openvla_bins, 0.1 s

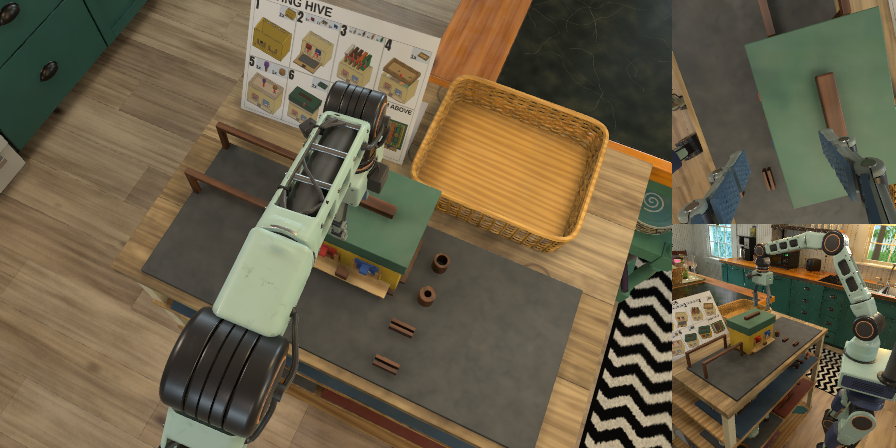R 25 -23 946, 1 41 91, 43 -82 37, 73. Base. Camera 1131, 0 -42 -91

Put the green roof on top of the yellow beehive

124 134 122 128 127 129 148 128 128 128
